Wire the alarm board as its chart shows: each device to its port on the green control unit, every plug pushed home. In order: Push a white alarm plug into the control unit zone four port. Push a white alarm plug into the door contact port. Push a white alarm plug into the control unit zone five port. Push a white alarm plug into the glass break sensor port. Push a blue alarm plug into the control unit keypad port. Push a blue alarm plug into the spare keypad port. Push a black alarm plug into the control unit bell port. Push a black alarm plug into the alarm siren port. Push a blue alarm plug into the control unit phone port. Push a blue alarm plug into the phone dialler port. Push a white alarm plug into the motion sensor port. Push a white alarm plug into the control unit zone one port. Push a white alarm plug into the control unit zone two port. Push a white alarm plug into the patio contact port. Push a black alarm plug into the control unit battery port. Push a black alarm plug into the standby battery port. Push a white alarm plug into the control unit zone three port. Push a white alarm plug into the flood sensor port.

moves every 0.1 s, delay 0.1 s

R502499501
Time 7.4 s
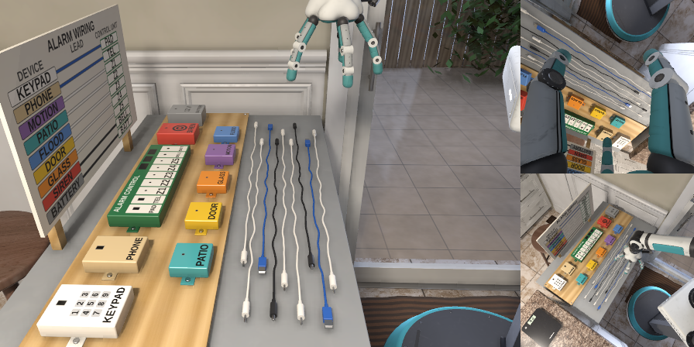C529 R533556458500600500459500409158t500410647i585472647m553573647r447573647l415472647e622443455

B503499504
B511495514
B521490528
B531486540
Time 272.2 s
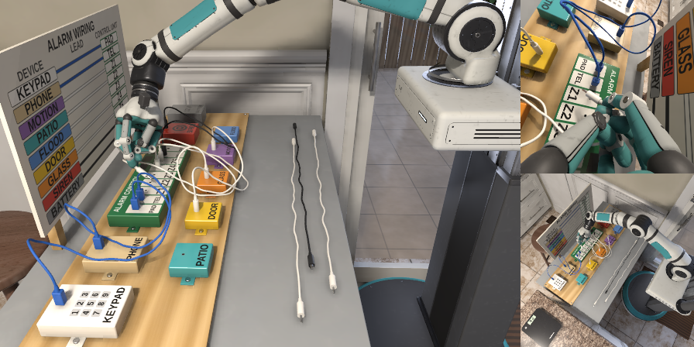C529 R428608459484570430414525545016t500532588i504495642m495491626r495502642l518505603e527513494

R505495503491494525500
R505494503493496526500
R505494502496499526500
R505494501500500526500
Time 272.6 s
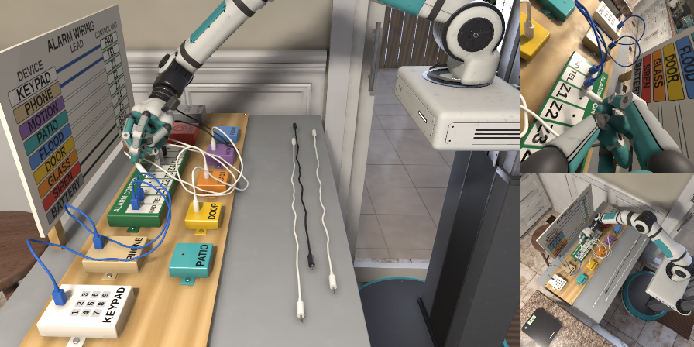C529 R429606460468554422408499538016t500532587i504495642m495491626r495502641l518505603e529509497

R505494499504501526500
R505495498506502525500
R505496495509502524500
R505498493512502523500
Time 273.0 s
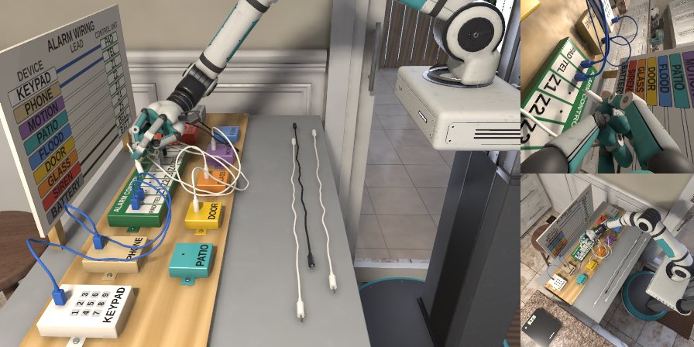C529 R430603459447543427416462539016t500532588i504495642m495491626r495502641l518505603e532502496

R505500492514502522500
R504502492515502520500
R504509492512501512500
R504514494506500504500
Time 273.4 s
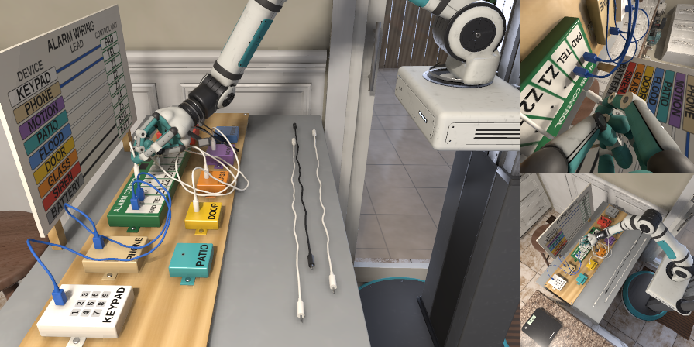C529 R432605455432539437434431528015t500532587i504495642m495491626r495502641l518505603e534498491

R503511497
R502505499
hold
R502499501
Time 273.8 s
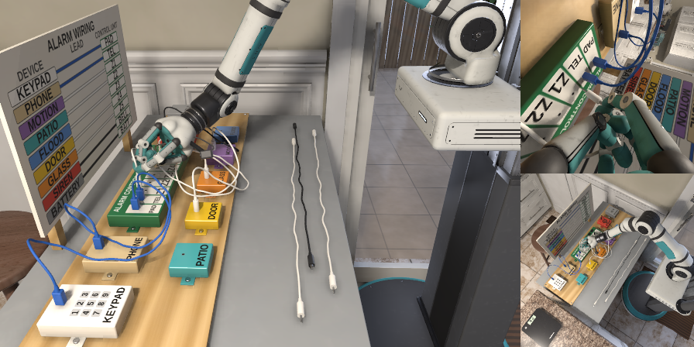C529 R432609454432540438434430527016t500532588i504495642m495491626r495502641l518505603e533500490

hold
R501499501
R501499501501500500500
R501497501503500500500
R501495501506500499500
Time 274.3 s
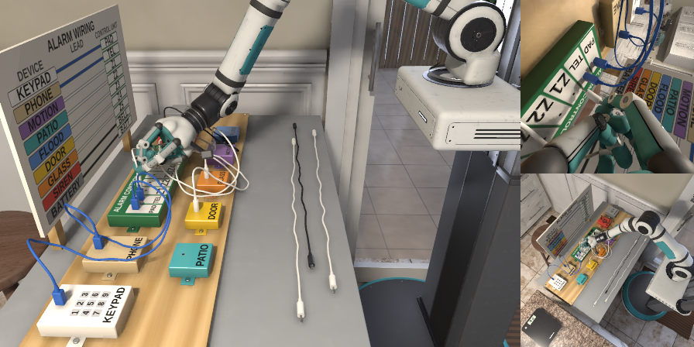C529 R432609454433540438434430527015t500532587i504495642m495491626r495502641l518505603e533500490

R503496501509500498500
R504496502511500497500
R504497502510500497500
R503499502508500498500
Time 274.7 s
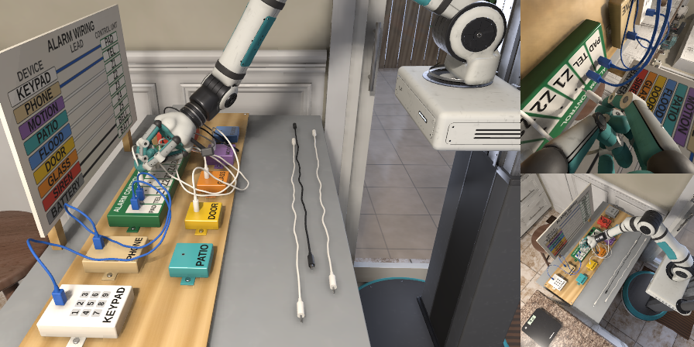C529 R433608455434549444432429518016t500532588i504495642m495491626r495502641l518505603e536495488

R502501501505499499500
hold
hold
hold
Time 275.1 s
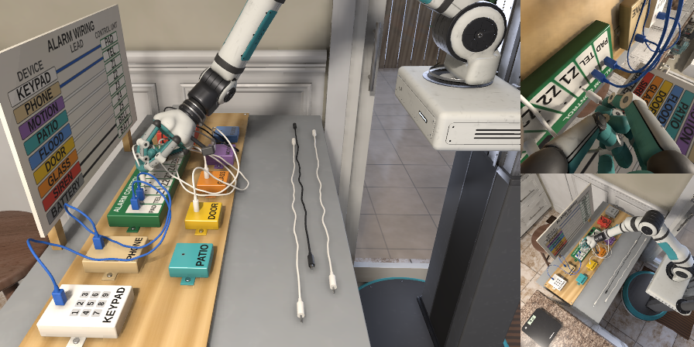C529 R434608455435555447430429512016t500532587i504495642m495491626r495502641l518505603e537493487

R502500501
R503501501
R502501501
R501501501
R500501501
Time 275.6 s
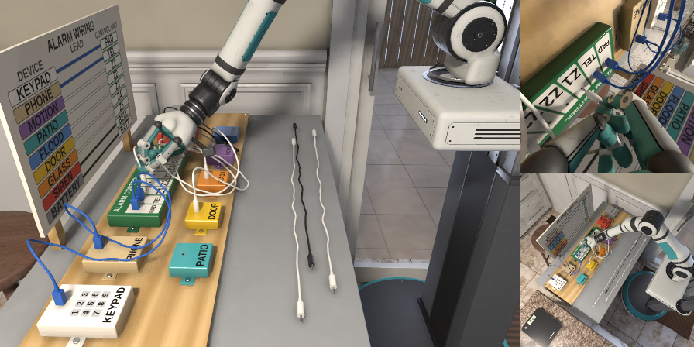C529 R434609455435555447430429512016t500532588i504495642m495491626r495502641l518505603e537493487

R501502501
R502502502500500501500
R503503502
R503503500504501496500
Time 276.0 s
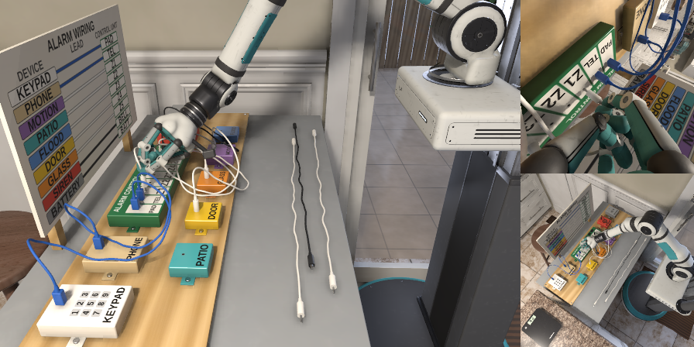C529 R434610456435554447431429512015t500532587i504495642m495491626r495502641l518505603e536494487

R502503499509501491500
R501503499511501489500
R500502499510501488500
R499501500508501490500
